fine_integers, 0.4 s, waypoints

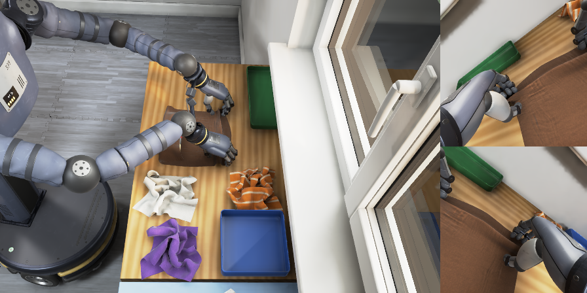R 697 56 775, 0 7 -100, 99 15 1, 42, tips 15 20 124, 21 75 125, 4 80 125, -13 76 122, -28 78 109. L 668 240 774, 3 -7 -100, -99 -15 -2, 25, tips 16 -32 122, 21 -70 124, 4 -74 124, -12 -72 122, -28 -74 110. Base. Camera 755 -698 1846, -4 59 -80, 99 14 5
69696,5559,77475,-20121,-23505,-897,4229,1542,2027,12375,2111,7542,12495,412,7970,12451,-1256,7623,12168,-2783,7794,10904,66775,23962,77377,23596,-20250,1047,2519,1591,-3152,12226,2110,-6964,12418,424,-7378,12390,-1225,-7207,12163,-2790,-7369,10952,0,0,0

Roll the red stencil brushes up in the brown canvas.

69707,5568,77455,-20122,-23480,-875,1948,1571,3415,12157,2041,6578,12424,414,7213,12440,-1254,6892,12168,-2788,7113,10903,66785,23969,77355,23581,-20231,1023,5316,1441,-1039,12447,2111,-7830,12520,424,-8069,12594,-1226,-7853,12166,-2786,-8102,10953,0,0,0
